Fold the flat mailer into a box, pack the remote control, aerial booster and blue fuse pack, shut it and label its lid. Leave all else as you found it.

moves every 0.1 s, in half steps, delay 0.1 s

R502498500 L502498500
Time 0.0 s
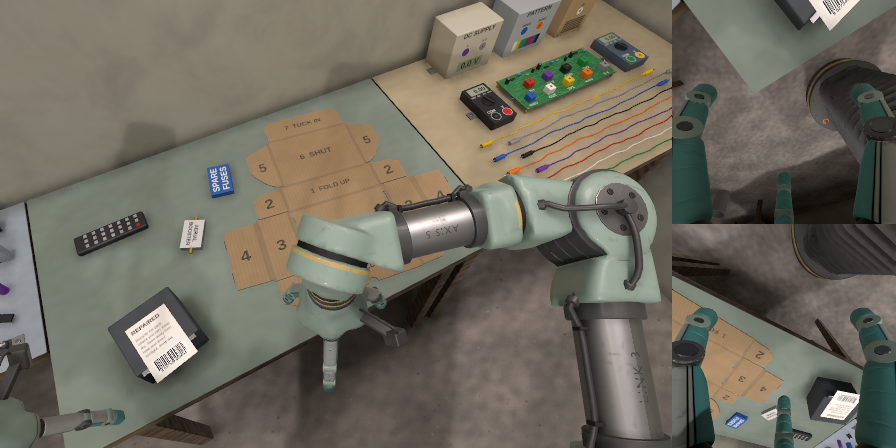C558 R499644298500600500411500454142t500418647i571541647m429541647e569587309 L410642258500600500589500545142t500582647i571459647m429459647e381600196

B502497499
B507490497
B515480495
L507496505 B522470492
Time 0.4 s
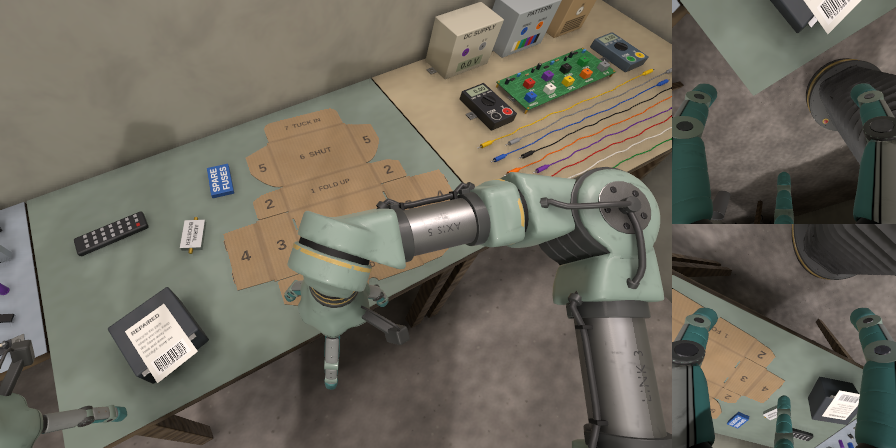C558 R502643301501600500411501455142t500418647i571541647m429541647e572587312 L411642261501600500589499545142t500582647i571459647m429459647e383600201

B529460489
B534453486
B538447485
B539444484
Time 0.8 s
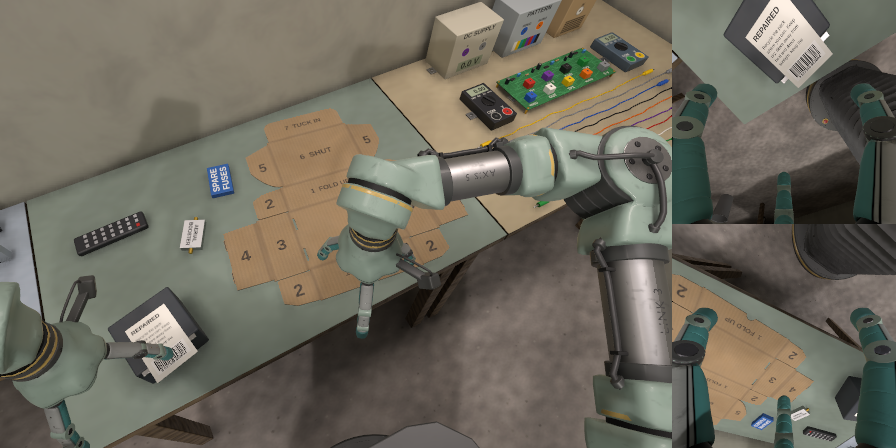C558 R514644320500600500409500458142t500418647i571541647m429541647e582588325 L423642283500600500591500542142t500582647i571459647m429459647e391600218

R501496494 B540443484
B540444485
B538447485
B535452487
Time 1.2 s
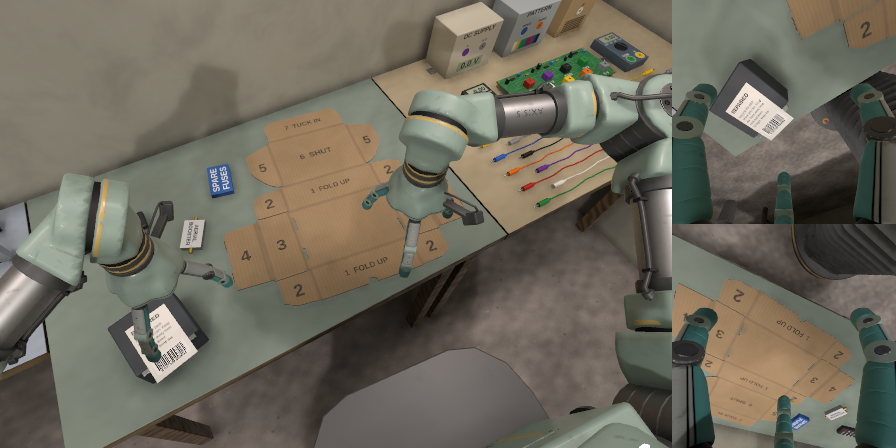C558 R535644347500600500407500462142t500418647i571541647m429541647e606587351 L443642314500600500593500538142t500582647i571459647m429459647e409600254

B530459488
B524467491
B517476493
B509487496
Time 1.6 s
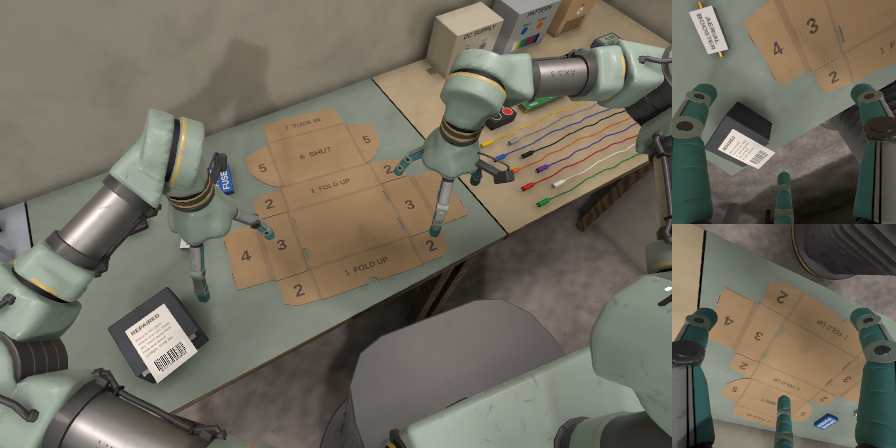C558 R548644361500600499406500465142t500418647i571541647m429541647e616587362 L454642331500600499594500535142t500582647i571459647m429459647e417600270

hold
hold
hold
hold
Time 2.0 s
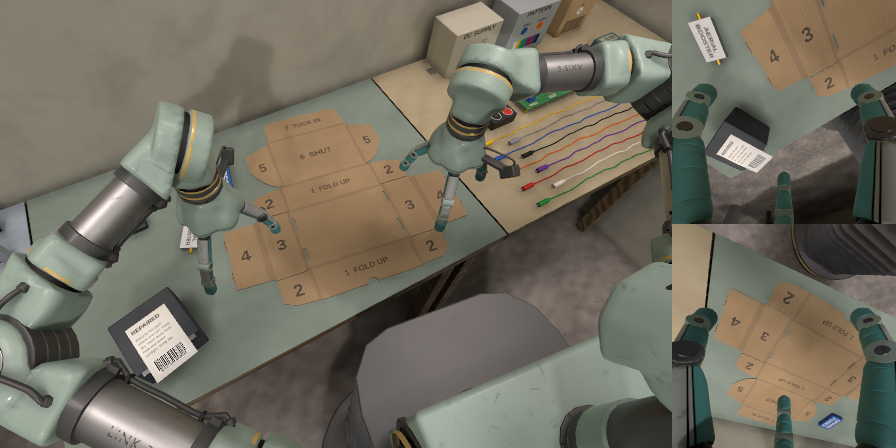C558 R549643362500600500406500465142t500418647i571541647m429541647e619587365 L455642332500600500594500535142t500582647i571459647m429459647e420600274

hold
hold
hold
hold
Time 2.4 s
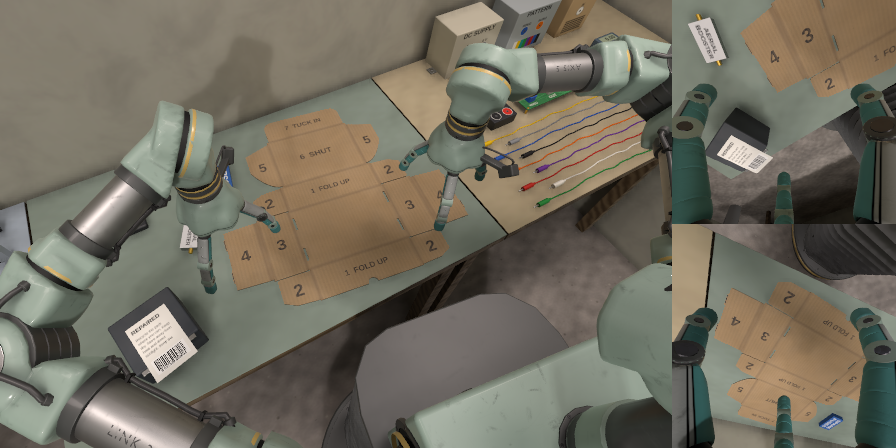C558 R549644363500600500406500465142t500418647i571541647m429541647e619587365 L455642333500600500594500535142t500582647i571459647m429459647e420600275

hold
hold
hold
hold
Rt500506503i497499501m502499501
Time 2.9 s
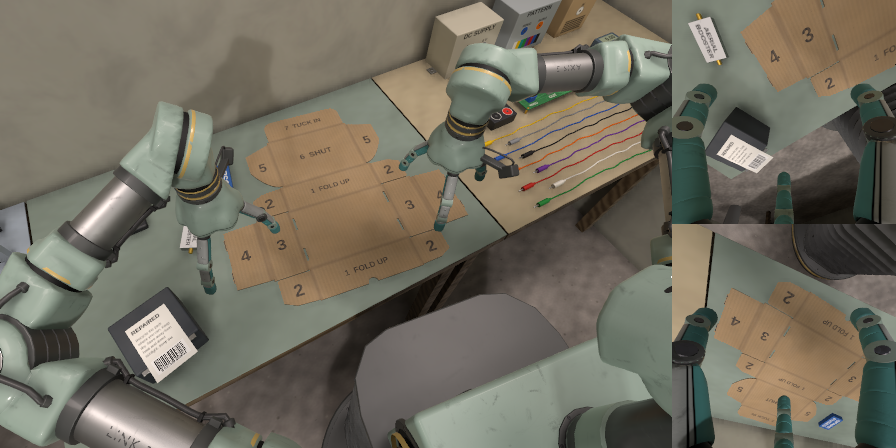C558 R549644363500600500406500465142t500418647i571541647m429541647e619587365 L455642333500600500594500535142t500582647i571459647m429459647e420600275

Rt500534510i486493506m513492506
Rt500566508i466483510m533481510
Rt500589492i455478509m545474508
Rt500583474i458479504m541476504
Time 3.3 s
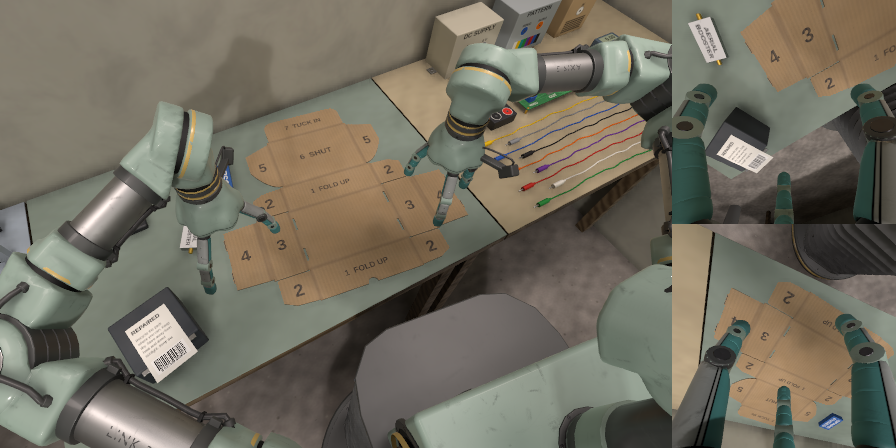C558 R549644363500600500406500465067t500480656i544528656m455526656e619587365 L455642333500600500594500535142t500582647i571459647m429459647e420600275

Rt500553475i472487500
Ri486493499m512492499
Rt500505496i494497498m506496499
Rt500497502i489492491m512493491
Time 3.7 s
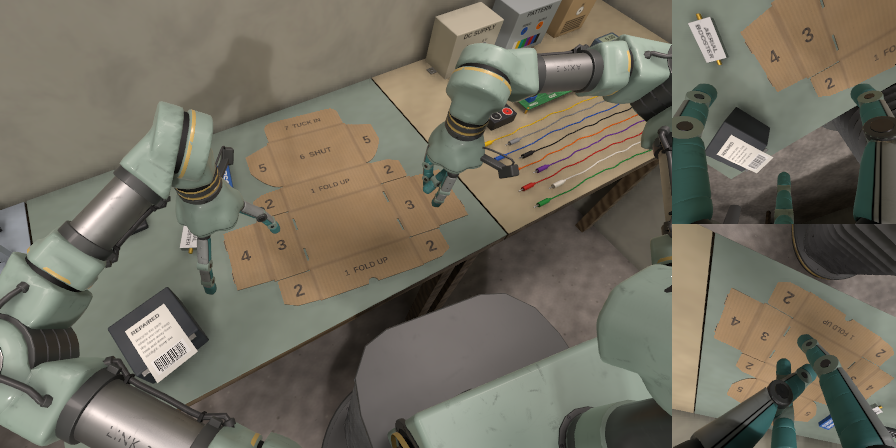C558 R549644363500600500406500465035t500532632i517515656m481510656e619587365 L455642333500600500594500535142t500582647i571459647m429459647e420600275

Rt500484510i494493476m507496476
Rt500476513i501496459m504498459
Rt500475511i508501464m496503463
Ri507504474m493506475
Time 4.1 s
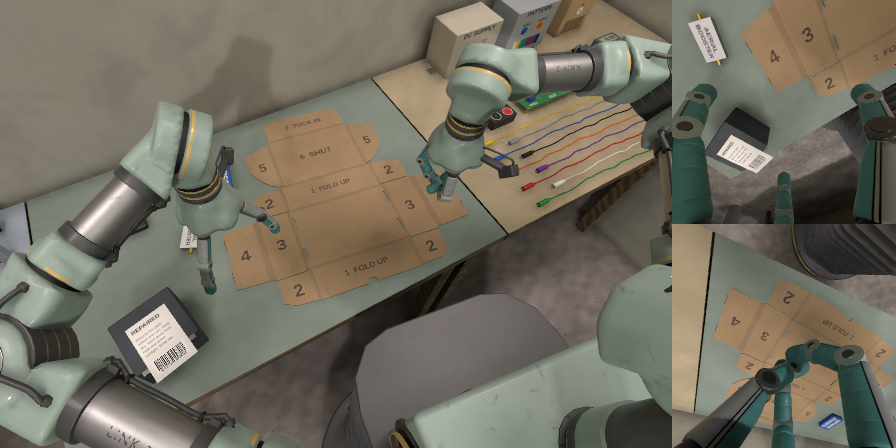C558 R549644363500600500406500465015t500521637i512505628m488504629e619587365 L455642333500600500594500535142t500582647i571459647m429459647e420600275

Rt500484508i500503489m498505485
Rt500493502i502502497
Rt500497501i501501498m498501498
R505502497498500502500 L504498499500496500500t500492500i493504500m507504500
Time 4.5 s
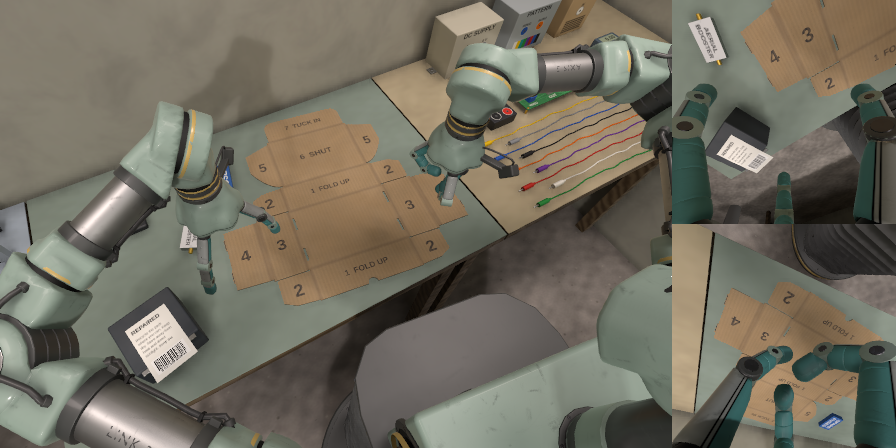C558 R549644363500600500406500465009t500501646i516509611m484509609e619587365 L455642333500600500594500535142t500582647i571459647m429459647e420600275

R511510495497500507500 L506500501500492500500t500488500i489506500m511506500
R523526495495500515500 L511502506500482500500t500489500i490506500m510506500
R536544494493500524500 L517504511500470500500t500491500i491505500m509505500
R550564493490500531500 L522504516500460500500t500494500i490506500m510506500
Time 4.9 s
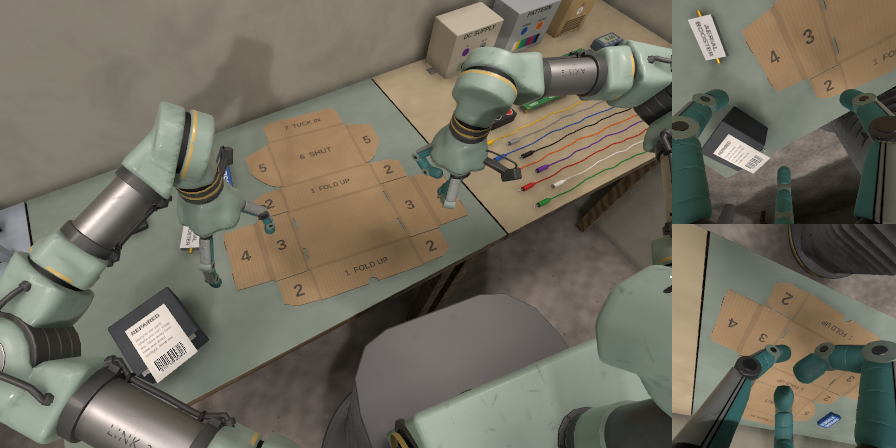C558 R551647362494600498406494465009t500500647i516509609m484509608e625592365 L456643334500600500591500542121t500569647i559466647m441466647e420601276

R557584489486500538500 L524506517500452500500t500495500i490506500m510506500
R563600488484500540500 L527508519500448500500t500495500i491505500m509505500
R561610489484502540500 L527508519500446502500t500493500i496502500m504502500
R557612489488502538500 L527510519500446502500t500492500i496502500m504502500
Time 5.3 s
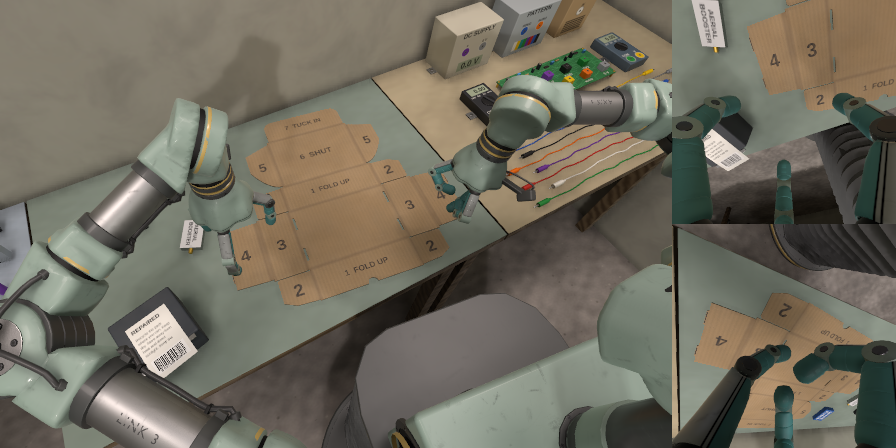C558 R559661361474596490410472466009t500500647i516509609m484509608e645609361 L460644337500600500577500564100t500562647i549472647m451472647e422603280

R551606489489500533500 L527510519500446500500t500492500i496502500m504502500
R541590491492500528500 L525510519500446500500t500501500i495503500m505503500
R531570493492500520500 L525510519500446500500t500490500i482511498m518511498
R520546496495500513500 L525510519500446500500t500498500i500501500m500501500
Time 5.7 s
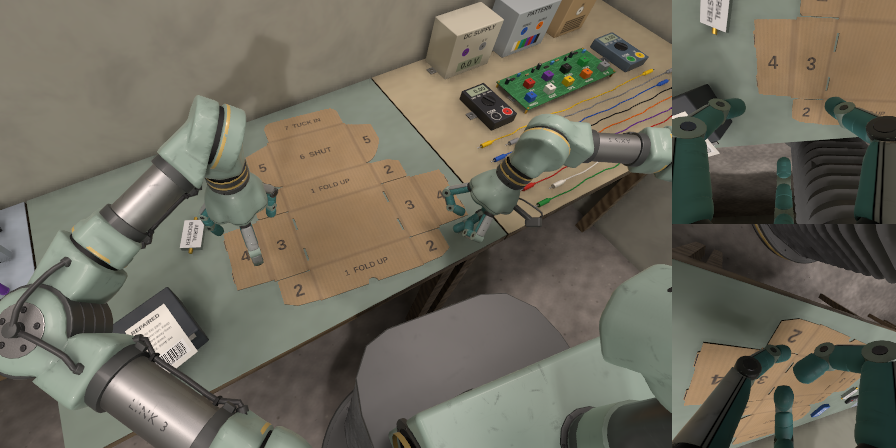C558 R565675359460590485415457468009t500500647i516509609m484509608e656620354 L463646340500600500558500582091t500557647i545474647m455474647e423605284

R511524495 L525510521500446500500t500497500i503498500m497498500
L527510519500446500500
R502500498 L525510519502446500500
L527508519502446500500
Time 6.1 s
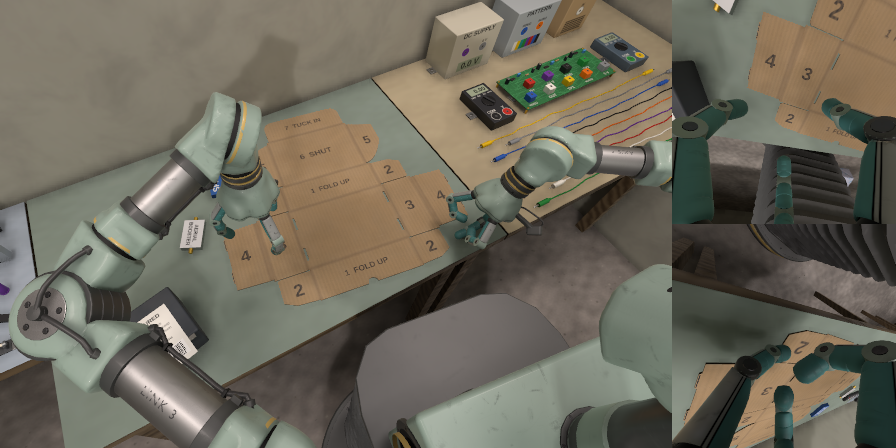C558 R567680359456588484417453469009t500500647i516509609m484509608e661624350 L468648344500600500528500596088t500553647i544474647m456474647e427608290

R500498498 L525510519500446500500
L527510519500446500500
L525512519500446500500
Re495502503 L525514519500446500500e518506527
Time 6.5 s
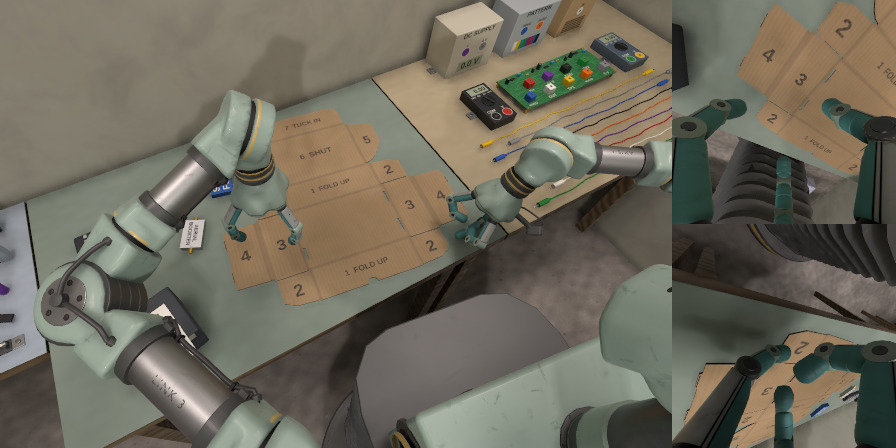C558 R567680359456588484417453469009t500500647i516509609m484509608e661624350 L472650347500600500499500600088t500553647i545474647m455474647e430611294

L525516519500446500500e518508525
L525518519500446500500
L527520519500446500500
L525522519500446500500e520516524
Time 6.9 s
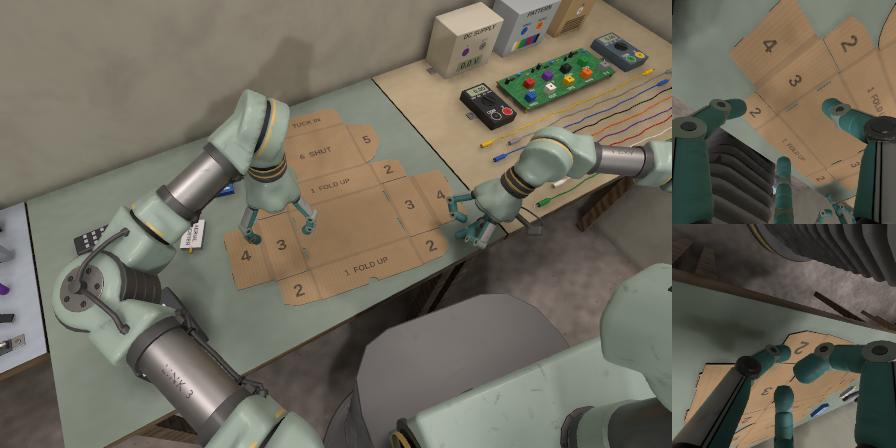C558 R567680359456588484417453469009t500500647i516509609m484509608e661624350 L475652350500600500474500597088t500553647i545474647m455474647e432612297

L525522519500446500500e522516526
L525522519500446502500e522518524
L527524519502446502500e522518524
L525524519502446500500e519514520
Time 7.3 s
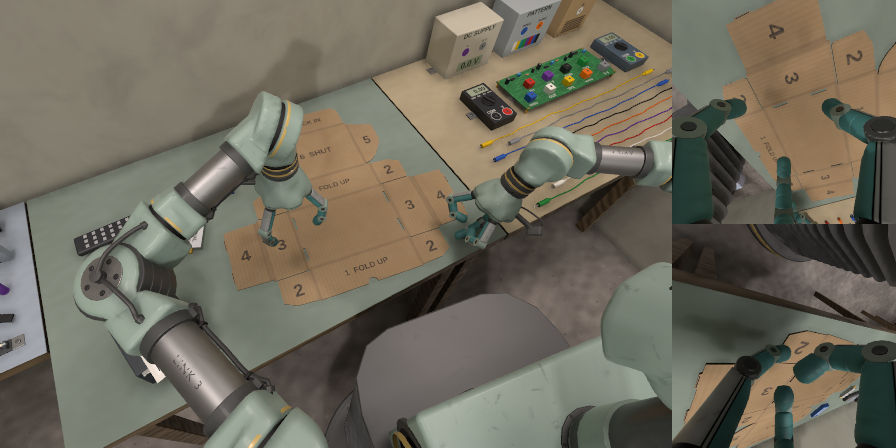C558 R567680359456588484417453469009t500500647i516509609m484509608e661623350 L480657354500600499444500583088t500553647i545474647m455474647e436615302

L525524519502446500500e521518522
L525522519500446500500
L525522519500446500500e526520525
L527522519500446500500e523516521
